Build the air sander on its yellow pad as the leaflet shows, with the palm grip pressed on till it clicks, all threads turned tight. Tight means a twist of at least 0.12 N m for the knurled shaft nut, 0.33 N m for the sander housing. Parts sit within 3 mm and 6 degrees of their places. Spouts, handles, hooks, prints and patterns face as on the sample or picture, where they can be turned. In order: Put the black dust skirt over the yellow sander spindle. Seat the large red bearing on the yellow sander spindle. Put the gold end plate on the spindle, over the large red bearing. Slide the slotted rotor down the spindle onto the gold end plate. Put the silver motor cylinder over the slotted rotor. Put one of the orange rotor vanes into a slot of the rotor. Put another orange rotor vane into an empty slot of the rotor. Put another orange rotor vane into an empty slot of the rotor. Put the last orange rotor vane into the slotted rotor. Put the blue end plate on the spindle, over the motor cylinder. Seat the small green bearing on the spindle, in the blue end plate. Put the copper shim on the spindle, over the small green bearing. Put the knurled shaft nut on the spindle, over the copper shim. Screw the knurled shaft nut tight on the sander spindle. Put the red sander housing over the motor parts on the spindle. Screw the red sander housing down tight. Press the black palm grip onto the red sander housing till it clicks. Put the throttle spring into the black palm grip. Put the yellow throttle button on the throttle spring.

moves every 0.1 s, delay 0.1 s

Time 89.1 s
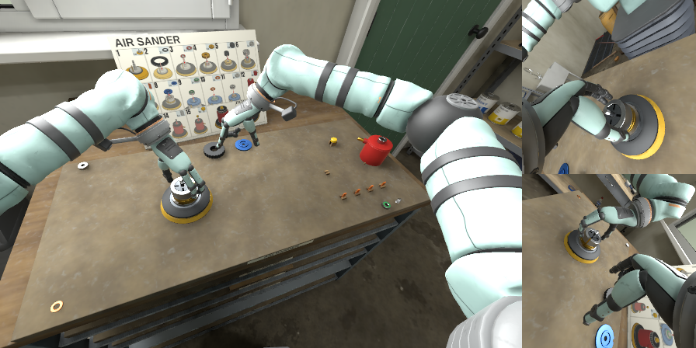C548 R493590354500600500402500482056t513492604i513583606m505537562e575544319 L464599326500600500411501546062t512498605i520424605m505423606e416558273 E479536

R536497489500515501500t500512500e539489484 L488474504500487500500
R542496487500520501500t499512500i499493499 L484477507500484500500
R546497487499524502500t499512500i499490500 L481482508500482500500
R548498487499527502500t500511500i500489500 L479487508500482500500
R548498487500529501500t500509500i500488500 L479489509500482500500
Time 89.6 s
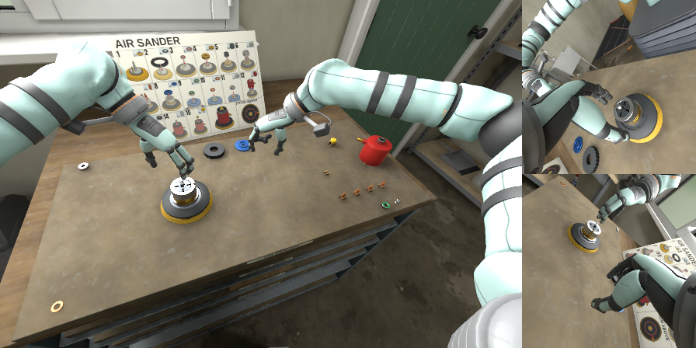C548 R512590350498600501401498515027t513513605i512568605m505537562e597538308 L457588330500600500403500523062t512498605i520424605m505423606e410553271 E479536

R547499486500529501500t500509500i500488500 L479490509500482500500
R547500486500529501500t501504499i501492499 L479491508500482500500
R547501486501530501500t502524491i504475490m500500498 L479492508501482500500
R547502486501529501500t500503500i500498500m499500500 L479492508501482500500
R546504487501527501500t501511496i502490496m500500499 L479492509500482500500
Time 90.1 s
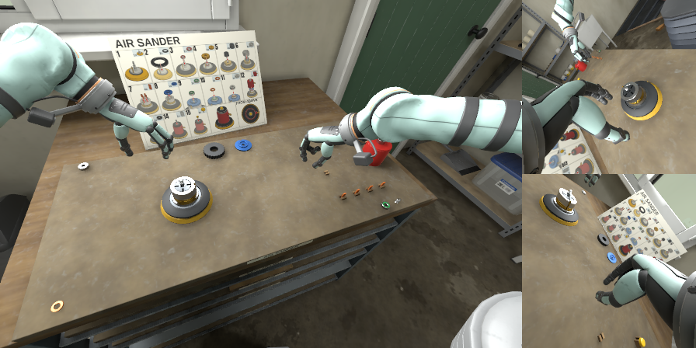C548 R539590343496600504425494566001t513528603i514548603m505537562e617529285 L445583336500600500401500488062t512498605i520424605m505423606e403550267 E479536

R545508488500526500500t502516493i503484492m500500497 L478493510500483500500
R541513489500522500500t499494502i498507502m500500501 L476493511500483500500e495492496
R533516491501517500500i498510504 L475494511501483501500
R519516494501511500500i498509503m500500502 L479494509501487501500
R507512497500505500500 L485495506500491500500
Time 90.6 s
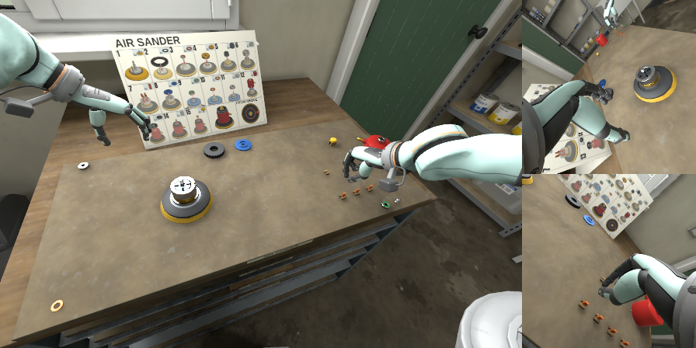C548 R563596337496600507461492591000t513530603i514548604m505537562e623523267 L433580342500600500410500456062t512498605i520424605m505423606e398546264 E479536

R501506499 L492497503
hold
hold
hold
hold
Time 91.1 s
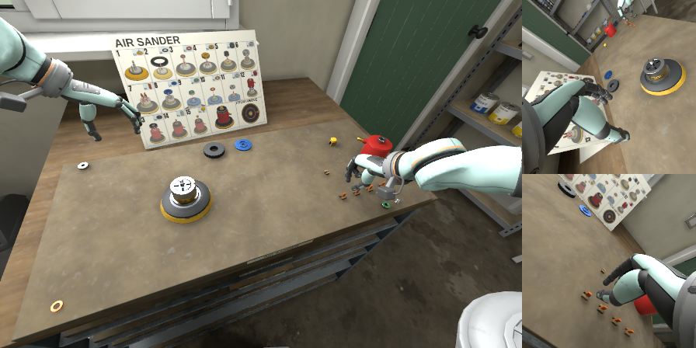C548 R565600337497600507465492593005t512526604i513551605m505537562e623524267 L429579344500600500414500449062t512498605i520424605m505423606e399546263 E479536

hold
hold
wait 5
R499504499
R499510499
R500515498
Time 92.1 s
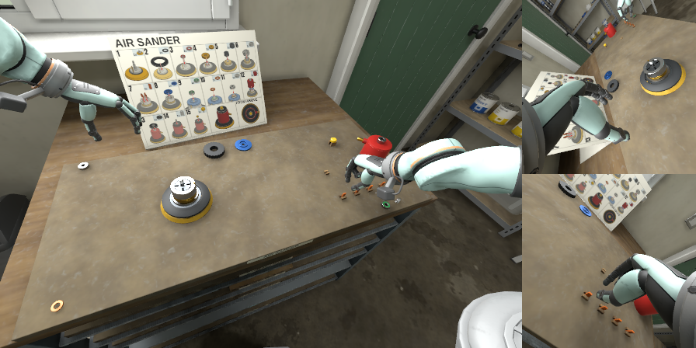C548 R564601337497600508464492593005t512526604i513551605m505537562e623524268 L429579345500600500414500449062t512498605i520424605m505423606e399546264 E479536

R500517498
R500515498
R500509499
R499504499
hold
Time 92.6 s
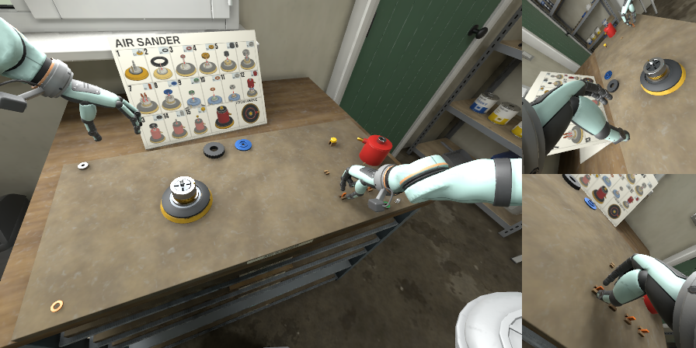C548 R564610336497600507464492593005t512526604i513551605m505537562e623527272 L429579344500600500414500449062t512498605i520424605m505423606e398546263 E479536

hold
hold
Rt500505500i500495500
hold
Rt500505500i500495500
Rt500504500i501495500
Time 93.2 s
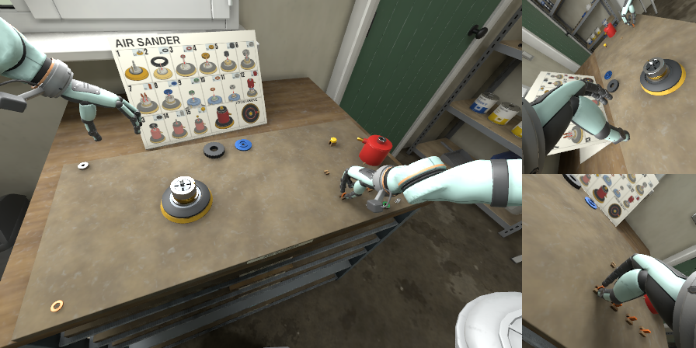C548 R564610337497600507465492593000t512530604i513548606m505537562e623527273 L429579344500600500414500449062t512498605i520424605m505423606e399546263 E479536

Rt500504500i501495500
Rt500504500
Rt501503499i501495498
Rt501507497i501492497m500500498
Rt501510496i501491496m500500497
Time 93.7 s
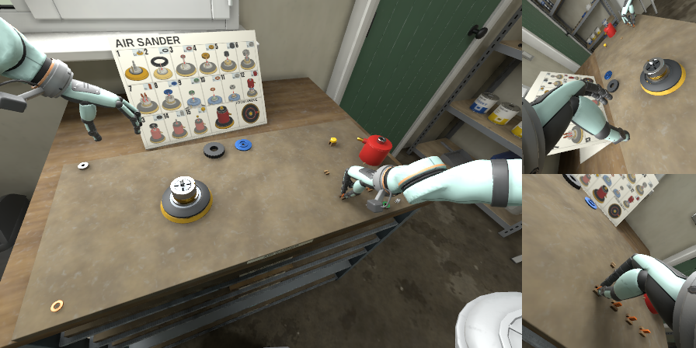C548 R564610337497600508465492593000t513532605i514543606m505537562e623527273 L429579344500600500414500449062t512498605i520424605m505423606e399546263 E479536

Rt501511496i501493497
Rm500500497
Rt501510496
Rm500500497
hold
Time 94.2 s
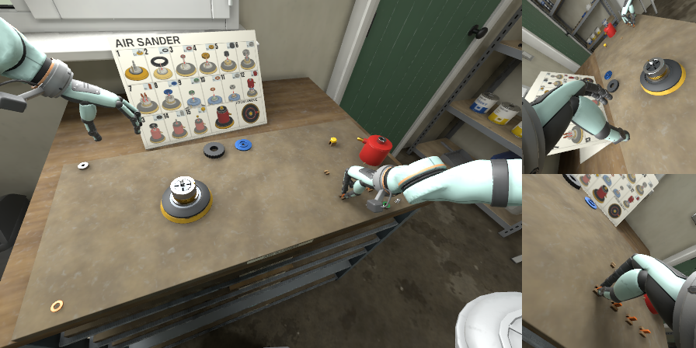C548 R564610337497600508465492593000t513531604i514542605m505537558e623527272 L429579344500600500414500449062t512498605i520424605m505423606e399546263 E479536

hold
R500493498m500500498
R499487498
R495480498500498500500
R488475498499495500500t502511497i501495498m500501498
R474473498498490500500 L499499498
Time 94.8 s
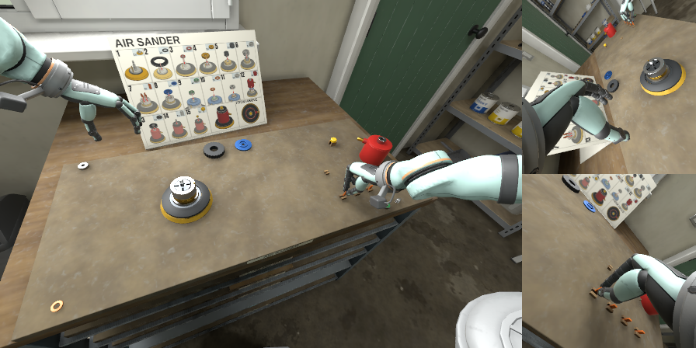C548 R563605336497600507463492593000t512531604i514541605m505537555e623525270 L429579344500600500414500449062t512498605i520424605m505423606e398546263 E479536

R461473498498486501500
R455476498497484501500
R454479497496482501500
R455482497496482501500
R456485497497482501500e482507534
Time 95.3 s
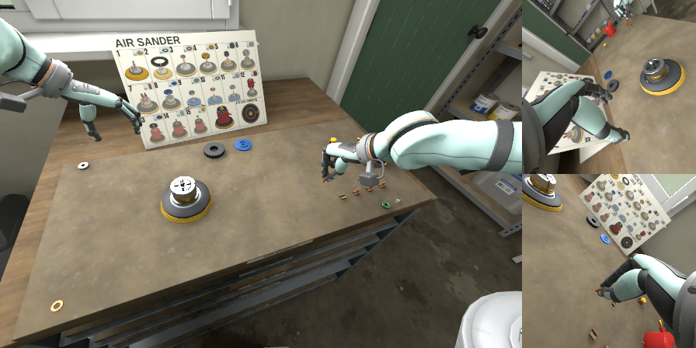C548 R543592335495600501440496580000t512531605i514542605m505538553e620527279 L429579344500600500414500449062t512498605i520424605m505423606e398546263 E479536

R457488497497482501500e480506534
R458488497497483500500
R458490497497483500500
R459491497497482500500
R459491498497482499500
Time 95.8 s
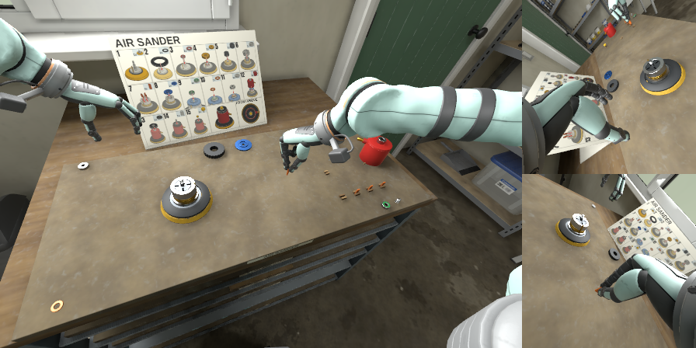C548 R520586334496600493417501556000t512531605i514542605m505538553e609531297 L429579344500600500414500449062t512498605i520424605m505423606e398546263 E479536

R458491498497482499500
R458493497497483499500
R457494497497483499500
R456494497497482499500t503512496i500496498e452505524
R455495496498482498500
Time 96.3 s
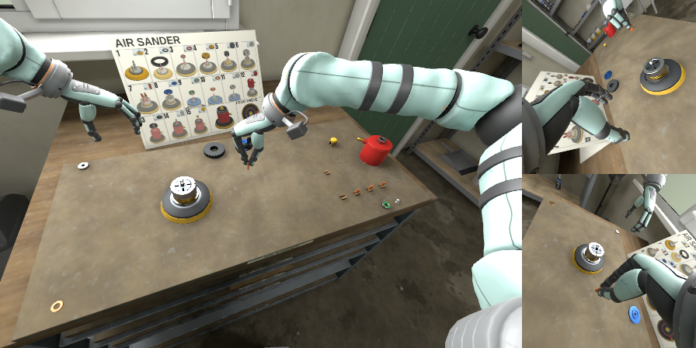C548 R496583333503599486403506524000t512531605i514542605m505538553e588535313 L429579344500600500414500449062t512498605i520424605m505423606e398546263 E479536

R452497496498483498500
R450500497498484499500
R451504497499485499500
R455509496499487498500
R470515497500491499500
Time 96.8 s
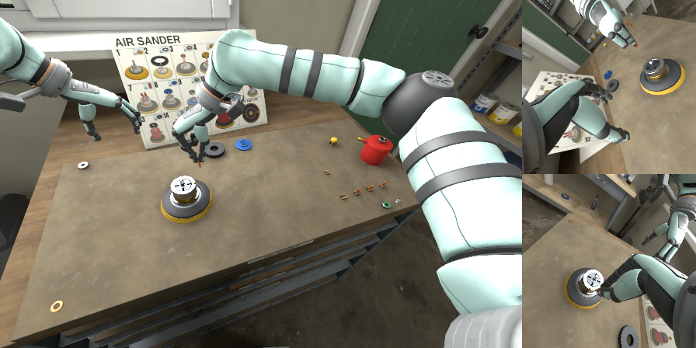C548 R470583331512598483401510490000t513531605i514542605m505538553e558539321 L429579344500600500414500449062t512498605i520424605m505423606e399545263 E479536

R486519498500495500500
R497518499
R501514500
R502507500
hold
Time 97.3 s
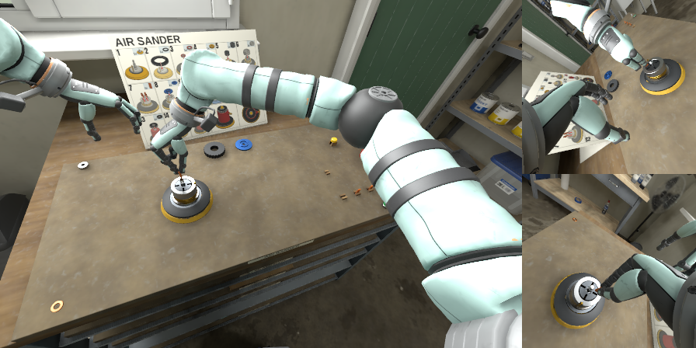C548 R461592331515597483403511481000t513531605i514542605m505538553e546546321 L429579344500600500414500449062t512498605i520424605m505423606e399545263 E479536

hold
hold
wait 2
R502499499
hold
hold
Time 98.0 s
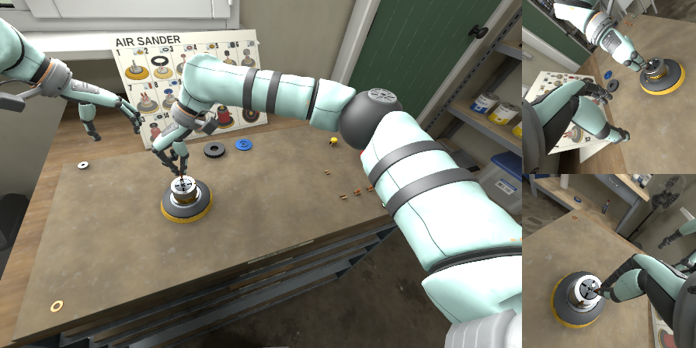C548 R462593331515598483402511481000t513531605i514542605m505538553e547546321 L429579344500600500414500449062t512498605i520424605m505423606e399545263 E479536

R501498499
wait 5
R501501499500499500500
R501503499
R500502499
R500501499500500501500
